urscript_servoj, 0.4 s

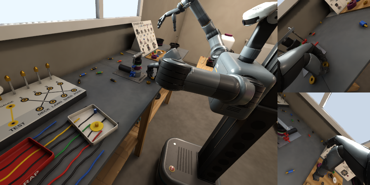R joints 49 101 -8 94 -82 92 -164, 479 -355 295, 0 0 -100, 100 0 0, 96, tips 17 -13 122, 29 106 123, 6 107 125, -18 107 121. L joints 92 46 -87 128 51 -68 87, 471 -90 18, 3 -2 -100, -90 44 -3, 17, tips 17 -26 124, 25 -61 125, 6 -60 125, -14 -43 56. Torso joints 499. Base. Camera 365 735 442, 18 -80 -57, -94 -30 13
servoj([0.8508, 1.7700, -0.1331, 1.6369, -1.4281, 1.6077, -2.8673]) # right
rq_move(0) # right
set_thumb([0.017, -0.013, 0.122]) # right
set_index([0.029, 0.106, 0.123]) # right
set_middle([0.006, 0.107, 0.125]) # right
set_ring([-0.018, 0.107, 0.121]) # right
servoj([1.6101, 0.8072, -1.5200, 2.2311, 0.8868, -1.1793, 1.5189]) # left
rq_move(209) # left
set_thumb([0.017, -0.026, 0.124]) # left
set_index([0.025, -0.061, 0.125]) # left
set_middle([0.006, -0.060, 0.125]) # left
set_ring([-0.014, -0.043, 0.056]) # left
set_torso([0.499])
set_base([0.000, 0.000, 0.0000])

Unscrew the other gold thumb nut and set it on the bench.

servoj([1.6114, 0.8075, -1.5184, 2.2308, 0.8895, -1.1802, 1.5180]) # left
rq_move(205) # left
set_thumb([0.018, -0.025, 0.124]) # left
set_index([0.025, -0.062, 0.125]) # left
set_middle([0.006, -0.061, 0.125]) # left
set_ring([-0.013, -0.043, 0.056]) # left
set_base([0.000, 0.000, 0.0004])
